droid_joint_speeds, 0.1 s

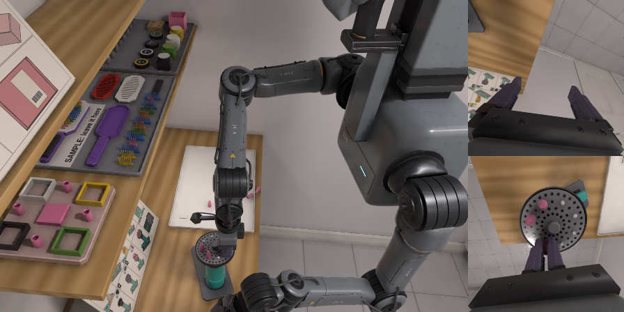R joints 91 -2 -112 86 -69 3 4, 423 58 212, 0 0 -100, -9 -100 0, 12. L joints -5 0 5 120 6 -86 -11, 478 301 204, 47 6 -88, -2 100 6, 94. Torso joints 723. Base. Camera 515 698 1175, -11 -73 -67, -99 12 4

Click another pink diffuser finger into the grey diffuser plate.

[-0.02, 0.00, -0.01, 0.01, 0.01, -0.02, 0.00, 0.75, 0.00, 0.00, 0.00, 0.00, 0.00, 0.00, 0.00, 0.00, 0.000, 0.000, 0.000, 0.00]
